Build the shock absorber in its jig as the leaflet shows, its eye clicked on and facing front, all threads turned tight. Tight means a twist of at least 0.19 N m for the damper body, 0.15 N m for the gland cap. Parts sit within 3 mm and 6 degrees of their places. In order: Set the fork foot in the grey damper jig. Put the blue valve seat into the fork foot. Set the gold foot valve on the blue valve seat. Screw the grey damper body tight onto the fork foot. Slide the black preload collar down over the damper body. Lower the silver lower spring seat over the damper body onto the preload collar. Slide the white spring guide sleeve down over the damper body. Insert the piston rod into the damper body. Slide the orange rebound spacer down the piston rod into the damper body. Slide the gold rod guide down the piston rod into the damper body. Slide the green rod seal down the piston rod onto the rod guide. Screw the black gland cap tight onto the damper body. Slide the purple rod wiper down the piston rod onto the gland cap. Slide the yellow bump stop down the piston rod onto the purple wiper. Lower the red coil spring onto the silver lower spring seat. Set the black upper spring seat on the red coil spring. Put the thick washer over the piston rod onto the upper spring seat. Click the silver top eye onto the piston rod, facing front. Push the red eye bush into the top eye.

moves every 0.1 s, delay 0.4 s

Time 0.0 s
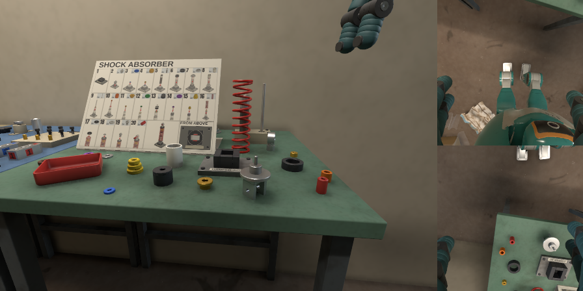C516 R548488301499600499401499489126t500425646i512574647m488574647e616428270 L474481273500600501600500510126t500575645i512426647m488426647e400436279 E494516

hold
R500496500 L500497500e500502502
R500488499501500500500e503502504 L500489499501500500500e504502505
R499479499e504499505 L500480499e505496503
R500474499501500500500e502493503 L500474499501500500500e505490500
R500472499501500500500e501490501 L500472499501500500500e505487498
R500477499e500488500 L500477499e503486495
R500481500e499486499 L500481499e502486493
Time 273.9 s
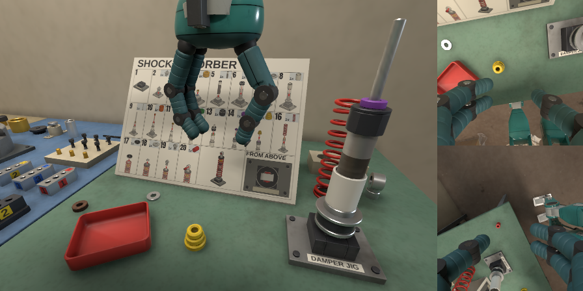C524 R589492248499600499441499419046t500468645i512531646m488531647e624441183 L499523307500600500588500452043t500532646i512473646m488472646e425461312 E522525

L497520500
L500509500
hold
hold
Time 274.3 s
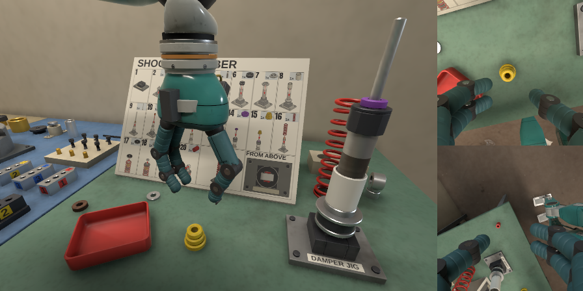C524 R589492248499600499441499419046t500468645i512531646m488531647e624441183 L492543308499600499585500447042t500530646i512471646m488472646e418470311 E522525

L500503500t500496500i500504500m500504500
L500508500t500497499i500502500m500501500
L500515500t500494499i500504500m500504500
L500521500t500499500i500500501m500500501
L500524499500500499500t500497500i500502500m500503500
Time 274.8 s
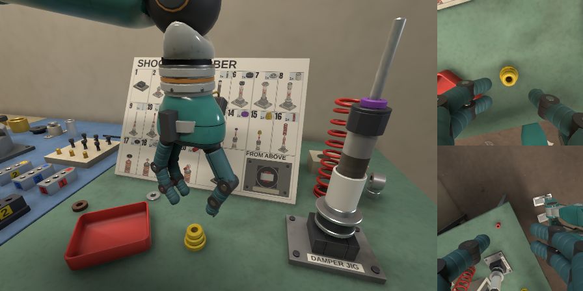C524 R589492248499600499441499419046t500468645i512531646m488531647e624441183 L491546308500600500585500447042t500530646i512471646m488472646e418473311 E522525

L500522499t500501501i500501500m500500501
L500516500t500497499i500503499m500503499
L500511500t500501500i500501500m500501500
hold
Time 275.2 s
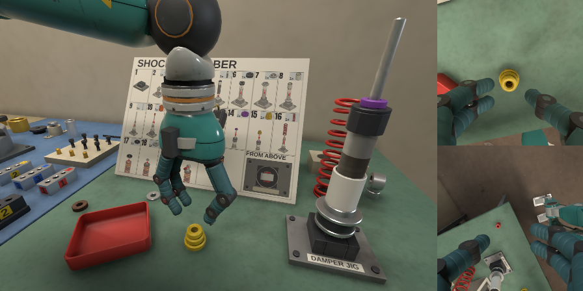C524 R589492248499600499441499419046t500468645i512531646m488531647e624441183 L491553308499600500585500447034t500525645i512474647m488474646e419477311 E522525

Lm500499500
L500500500
hold
Lt500497500i500504500m500504500
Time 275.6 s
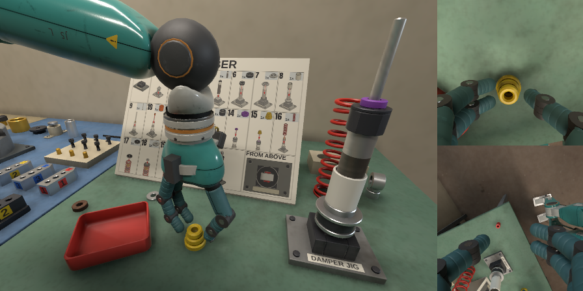C524 R589492248499600499441499419046t500468645i512531646m488531647e624441183 L491560308500600500585500447032t500524645i512475646m488476647e419481310 E522525

Lt500496500i500505500m500505500
Li500505500
Lt500496500i500505500m500505500
Lt500496500i500505500m500505500
Lt500496500i500505500m500505500
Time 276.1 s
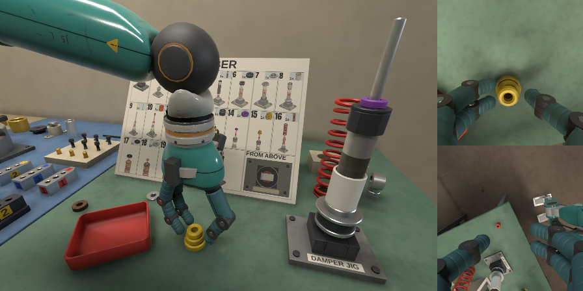C524 R589492248499600499441499419046t500468645i512531646m488531647e624441183 L491561308500600500585500447030t500524645i512477647m488477647e419481310 E522525

Lt500496500i500505500m500505500
Lt500501500i500505500m500501500
Li500505500
Lt500499500i500501500m500502500
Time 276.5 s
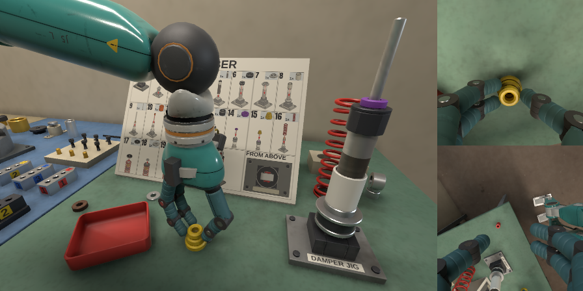C524 R589492248499600499441499419046t500468645i512531646m488531647e624441183 L491561308500600500585500447020t500520645i512483647m488482647e419481310 E522525

Lt500492498i500503498m500506498
Lt500488496i500505497m500508497
hold
Li500507498
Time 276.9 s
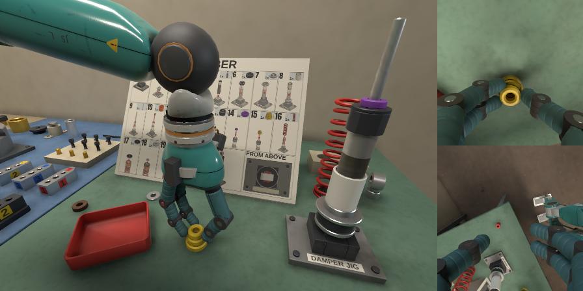C524 R589492248499600499441499419046t500468645i512531646m488531647e624441183 L491560308500600500585500447018t500521645i512487647m488484647e419481310 E522525

Lt500491497m500509497
Li500508497
hold
L500499500t500490497
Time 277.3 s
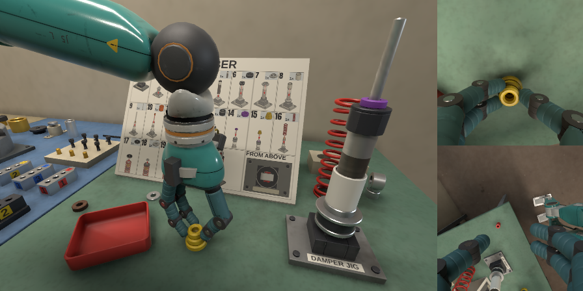C524 R589492248499600499441499419046t500468645i512531646m488531647e624441183 L491560308500600500585500447015t500518645i512487646m488484647e419481310 E522525

L500493500
L501485499
L502472497501498500500t500489496i500508497m500510497
L504460494500495500500e501476502
L506452492500492500500
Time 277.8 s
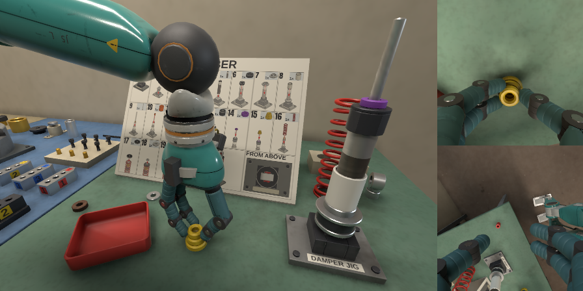C524 R589492248499600499441499419046t500468645i512531646m488531647e624441183 L491560308500600500585500447015t500518645i512487646m488485647e419481310 E522525

L508449489500491501500
L509448488500490501500t500488495i500509496m500511496
L509447489500490500500
L508447489499490500500
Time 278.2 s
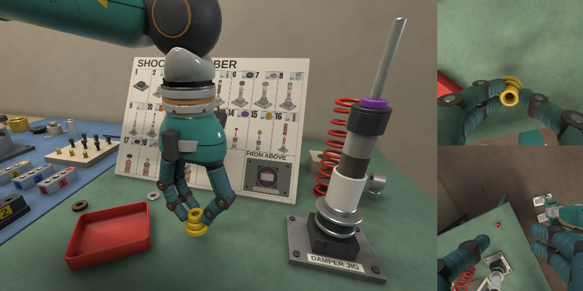C524 R589492248499600499441499419046t500468645i512531646m488531647e624441183 L492549306501600500586500450015t500518645i512487647m488485647e419475311 E522525

L508447488499490500500
L509448488500489500500e512469498
L509448488500489501500e513468497
L509448489500490501500e513470495
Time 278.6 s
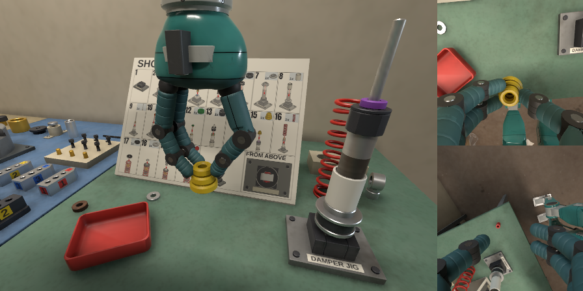C524 R589492248499600499441499419046t500468645i512531646m488531647e624441183 L496526301500600501593500463014t500517645i512487646m488485647e421463311 E522525

L509447489500490500500e513469493
L508451489500491500500
L507458490499492500500
L505469494500494500500
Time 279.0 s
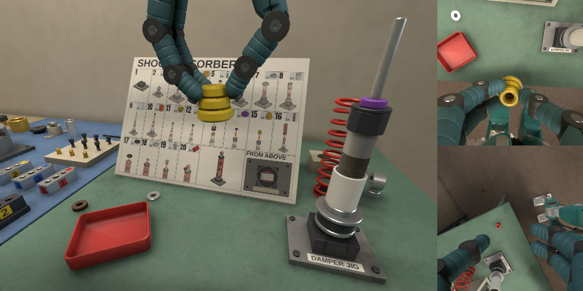C524 R589492248499600499441499419046t500468645i512531646m488531647e624441184 L500503296500600501598500479014t500517645i512487646m488485647e426450310 E522525

L503481496500496500500
L502492498
hold
hold
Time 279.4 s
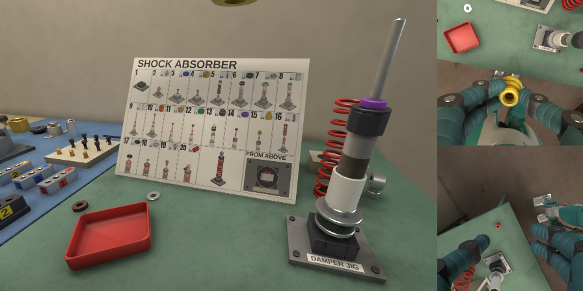C524 R589492248499600499441499419046t500468645i512531646m488531647e624441183 L503481291500600501600500492014t500517645i512487646m488485647e431438308 E522525

hold
B501501497
B502504488
B505509476
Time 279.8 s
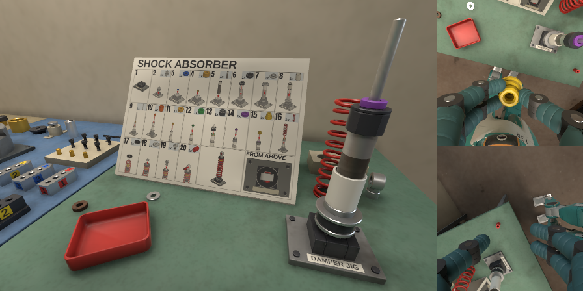C524 R589492248499600499441499419046t500468645i512531646m488531647e624441183 L504476290500600501600500496014t500517645i512487646m488485647e433436307 E522525

L499500501 B508514463
B511519451
B513522442
B515524435
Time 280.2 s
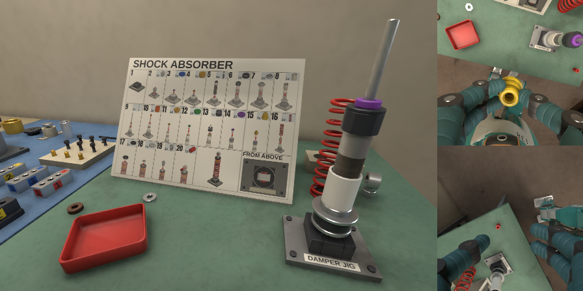C524 R589492248499600499441499419046t500468645i512531646m488531647e624441184 L504476290500600501600500496014t500517645i512487646m488485647e432436306 E522525

B517526429
B518527426
B518528425
B517527426
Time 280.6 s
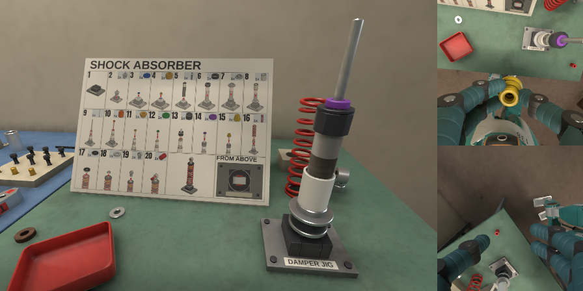C524 R589492248499600500441499419046t500468645i512531646m488531647e626441186 L504476290500600501600500496014t500517645i512487646m488485647e431436304 E522525

B516525430
B514523436
B512521444
B510517454
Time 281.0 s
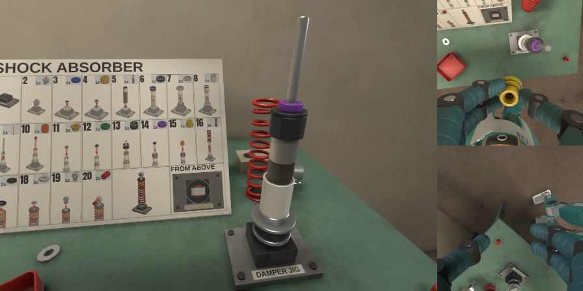C524 R589492248499600500441499419046t500468645i512531646m488531647e626441186 L504476290500600501600500496014t500517645i512487646m488485647e431436303 E522525

B508513466
B505508478
B502503490
hold
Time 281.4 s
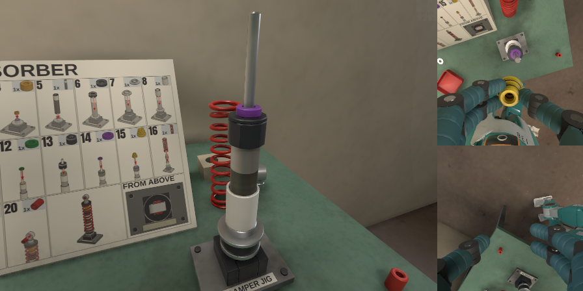C524 R589492248499600500441499419046t500468645i512531646m488531647e625441185 L504476290500600501600500496014t500517645i512487646m488485647e432435305 E522525

hold
hold
Lt500489496m500512495
hold
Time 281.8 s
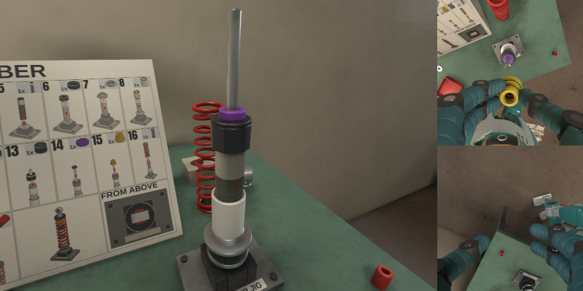C524 R589492248499600499441499419046t500468645i512531646m488531647e624441183 L504476290500600501600500496014t500517645i512487646m488485647e433435306 E522525

hold
hold
L498504501
L496508502499499500500
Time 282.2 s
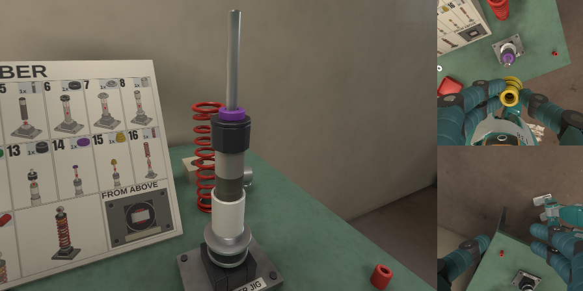C524 R589492248499600499441499419046t500468645i512531646m488531647e624441183 L504476290500600501600500496014t500517645i512487646m488485647e433436306 E522525

L496511502
L498510501
L500506500
L500502500
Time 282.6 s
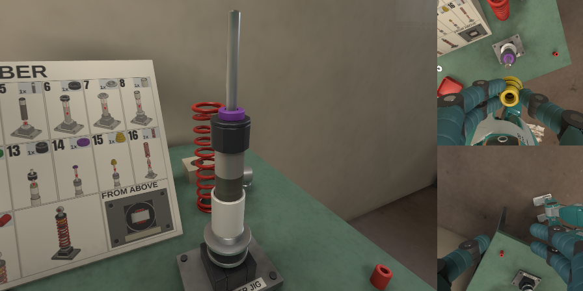C524 R589492248499600499441499419046t500468645i512531646m488531647e624441183 L503477290500600501600500496014t500517645i512487646m488485647e432436307 E522525

hold
hold
L500501504501500501500
L501503508502500502500
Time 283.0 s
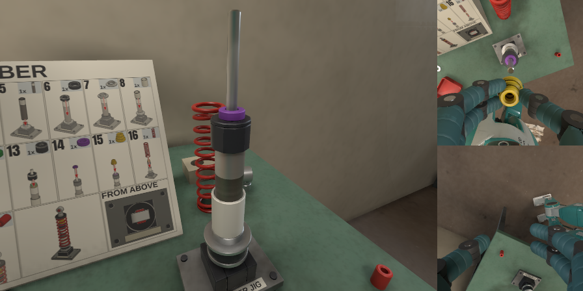C524 R589492248499600499441499419046t500468645i512531646m488531647e624441183 L503481290500600500600500497014t500517645i512487646m488485647e431438307 E522525

L502505510502500503500
L501506510
L501506507501500501500
L500506503
L500507501
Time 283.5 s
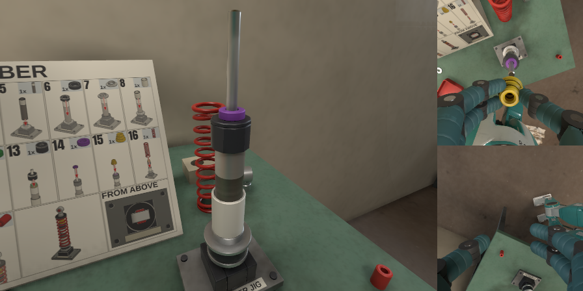C524 R589492248499600499441499419046t500468645i512531646m488531647e624441183 L503481292499600501600501497014t500517645i512487646m488485647e431438308 E522525

L500506500
L500503500
hold
hold
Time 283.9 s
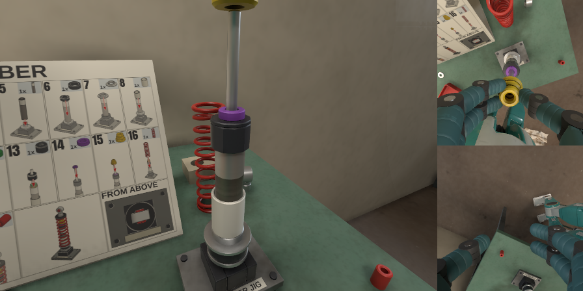C524 R589492248499600499441499419046t500468645i512531646m488531647e624441183 L503484295496600503600504497014t500517645i512487646m488485647e432440308 E522525

L500503500
L500507500t500491497i500507497m500509496
L500512500t500493498i500506498m500508497
L500517499i500505498
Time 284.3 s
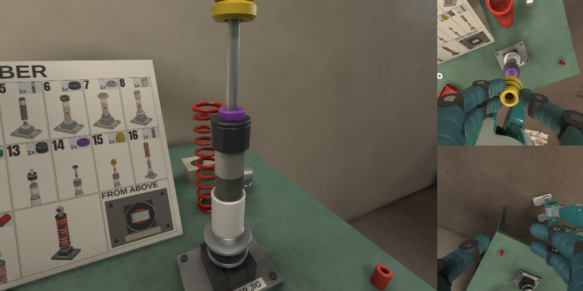C524 R589492248499600499441499419046t500468645i512531646m488531647e624441183 L503486295497600503600504497014t500517645i512487646m488485647e432440308 E522525

L499521499t500494498i500504499m500507498
L500523499
L500522500t500494498i500503499
L500519500t500495498
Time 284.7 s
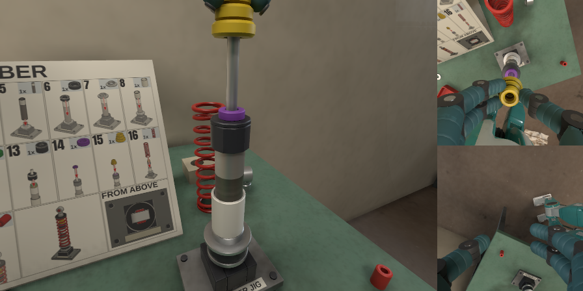C524 R589492248499600499441499419046t500468645i512531646m488531647e624441183 L503490295497600503600504497015t500518645i512487646m488485647e432442309 E522525

L499514500
L500509500m500506498
L500504500
hold
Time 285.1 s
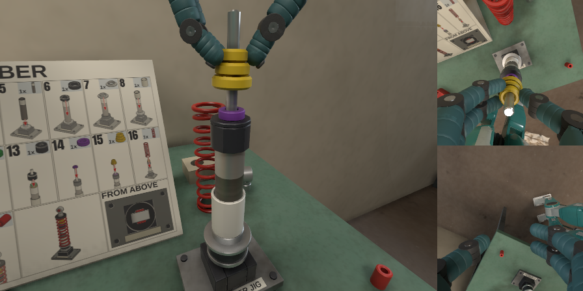C524 R589492248499600499441499419046t500468645i512531646m488531647e624441183 L503499295497600503600504497015t500518645i512487647m488485647e432447310 E522525

hold
L500499500t500496499i500502499m500504498
L500498500t500499500i500501500m500501500
L500497500t500501500i500499500m500499500
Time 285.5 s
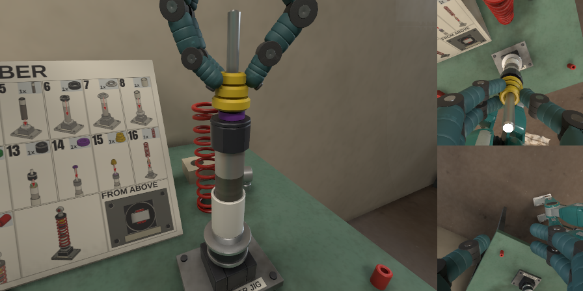C524 R589492248499600499441499419046t500468645i512531646m488531647e624441183 L503503295497600503600504497016t500518645i512487647m488485647e432449311 E522525

L500496500t500502500i500498500m500498500
L500495500t500503500i500496500m500497500
L500491500t500504500i500495500m500496500
L500479500t500511500i500485500m500488500
L500467501t500519500i500479500m500481500e501479494
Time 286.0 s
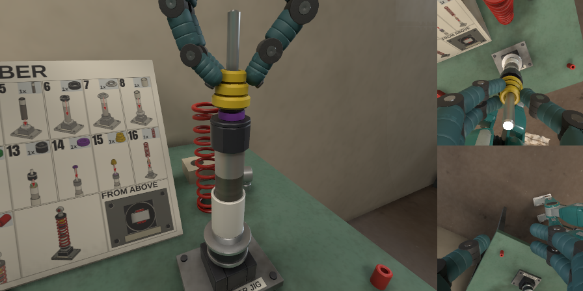C524 R589492248499600499441499419046t500468645i512531646m488531647e624441183 L503502295497600503600503497017t500519646i512487647m488484647e432449311 E522525

L499459506t500522500i500475500m500477500e500478493
L497460514t500515500e498483494
L494478529499500500500
L491499541
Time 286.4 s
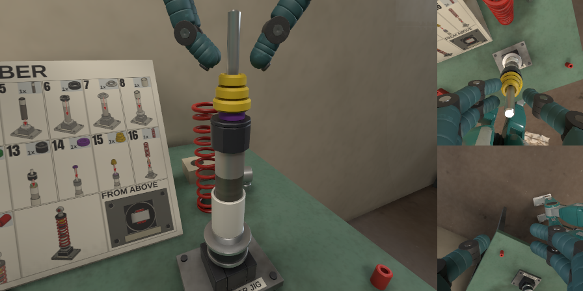C524 R589492248499600499441499419046t500468645i512531646m488531647e624441183 L503497295497600503600504497028t500525646i512480647m488479647e432446310 E522525

L490517545499500499500
L490526542499500498500
L491530540
L491531538500500499500
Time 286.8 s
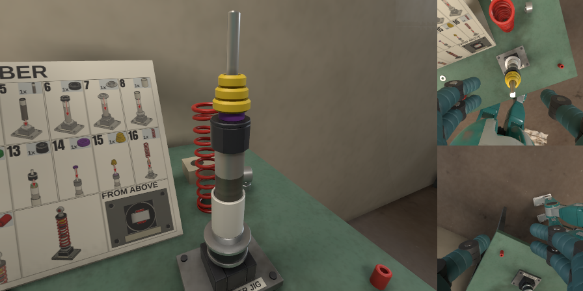C524 R589492248499600499441499419046t500468645i512531646m488531647e624441184 L502482302497600502600503497071t500545646i512457647m488457647e430440308 E522525

L493532531500500499500
L495531523500500499500
L498524512
L499516504
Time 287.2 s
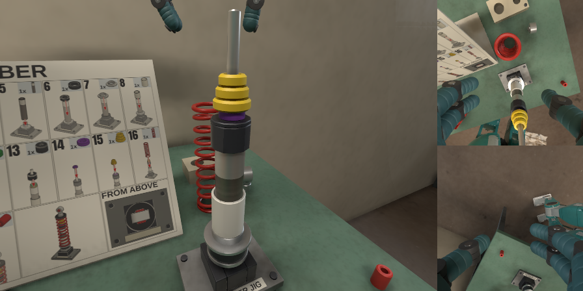C524 R589492248499600499441499419046t500468645i512531646m488531647e624441183 L497491320498600500600502497072t500545646i512456647m488456647e425447310 E522525

L500507500
hold
hold
hold
